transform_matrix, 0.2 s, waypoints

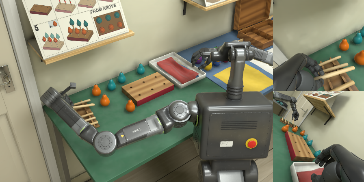R 542 55 127, 6 49 -87, 10 86 50, 26, tips 15 26 125, 21 67 126, 4 68 125, -12 68 122, -27 69 109. L 279 717 75, 17 -37 -91, -91 -41 0, 5, tips 14 -37 124, 25 -56 125, 5 -57 125, -10 -43 56, -22 -41 51. Base. Camera -870 431 1083, 78 -2 -62, -3 -100 0
right matrix: -0.993 0.104 0.057 0.542 0.118 0.862 0.493 0.055 0.002 0.496 -0.868 0.127; gripper: 0.026; thumb: 0.015 0.026 0.125; index: 0.021 0.067 0.126; middle: 0.004 0.068 0.125; ring: -0.012 0.068 0.122; little: -0.027 0.069 0.109
left matrix: 0.370 -0.914 0.168 0.279 -0.836 -0.406 -0.370 0.717 0.406 -0.003 -0.914 0.075; gripper: 0.005; thumb: 0.014 -0.037 0.124; index: 0.025 -0.056 0.125; middle: 0.005 -0.057 0.125; ring: -0.010 -0.043 0.056; little: -0.022 -0.041 0.051
base: 0.000 0.000 0.000

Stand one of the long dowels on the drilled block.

right matrix: -0.993 0.103 0.057 0.542 0.118 0.862 0.493 0.055 0.002 0.496 -0.868 0.127; gripper: 0.027; index: 0.021 0.068 0.126; middle: 0.004 0.067 0.125
left matrix: 0.350 -0.921 0.173 0.279 -0.850 -0.390 -0.354 0.713 0.393 -0.023 -0.919 0.083; gripper: 0.000; thumb: 0.018 -0.064 0.111; index: 0.021 -0.042 0.120; middle: 0.005 -0.044 0.118; ring: -0.011 -0.043 0.055
